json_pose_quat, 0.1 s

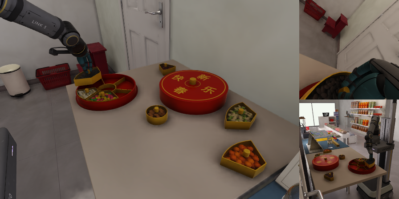R 473 406 940, 2 5 -100, 55 83 6, 7, tips 13 30 104, 18 49 105, 3 50 105. Base. Camera 331 -374 1254, 42 73 -54, 85 -52 -5
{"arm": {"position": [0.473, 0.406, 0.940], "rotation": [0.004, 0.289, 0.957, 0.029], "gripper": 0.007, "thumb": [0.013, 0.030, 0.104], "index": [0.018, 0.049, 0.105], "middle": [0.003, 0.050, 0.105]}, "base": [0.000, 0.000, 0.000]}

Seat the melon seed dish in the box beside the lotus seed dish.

{"arm": {"position": [0.476, 0.405, 0.932], "rotation": [0.014, 0.302, 0.953, 0.032], "gripper": 0.000, "thumb": [0.014, 0.043, 0.099], "index": [0.018, 0.041, 0.102], "middle": [0.004, 0.045, 0.103]}}
